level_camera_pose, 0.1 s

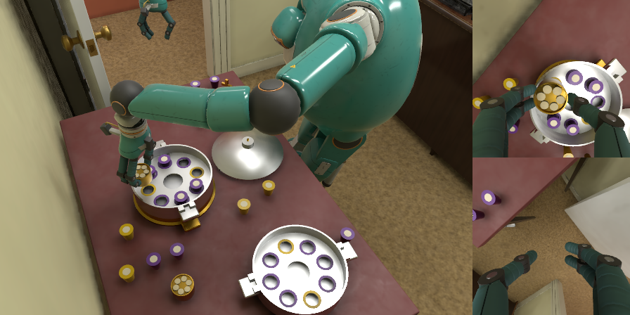R -267 739 1200, 0 100 -2, -98 0 18, 42, tips 0 -31 145, 12 29 147, -12 29 147. L -235 748 609, -9 100 2, 39 1 92, 45, tips 0 32 146, 12 -30 147, -12 -30 146. Base. Camera 1680, 0 75 66, 100 0 0
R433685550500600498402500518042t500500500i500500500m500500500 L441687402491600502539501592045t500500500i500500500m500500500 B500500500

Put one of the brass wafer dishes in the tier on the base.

Rt500501500i500499500 L452690409491600503538501593030t500496499i500503500m500503500
